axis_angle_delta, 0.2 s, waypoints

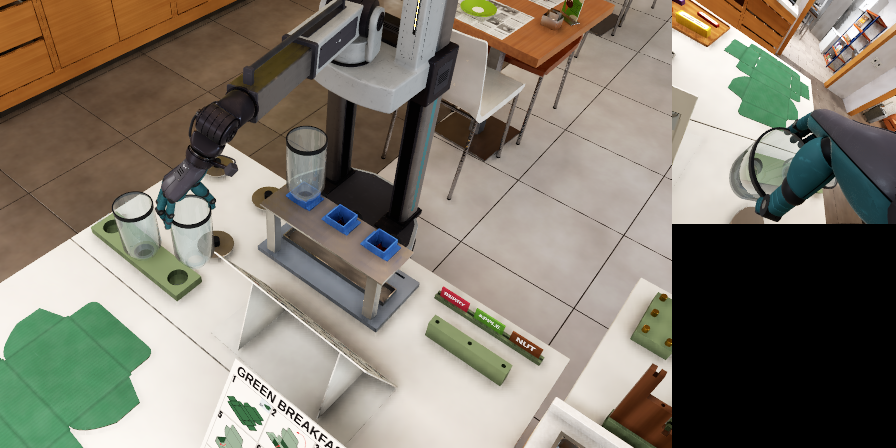R 849 180 1039, -8 3 -100, 94 -33 -9, 91, tips 15 -7 122, 22 101 120, 4 98 123, -12 97 119, -28 95 102. Base. Camera 1425 1010 2067, -55 -40 -73, -64 77 6

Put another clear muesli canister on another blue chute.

position: -3.5 3.8 2.8; rotation: -0.36 -0.92 -0.14 0.7; gripper: 7.6; thumb: 0.0 2.1 0.2; index: 0.0 -0.8 0.2; middle: 0.0 -1.0 0.0; ring: 0.0 0.0 0.0
base: 0.0 0.0 0.0
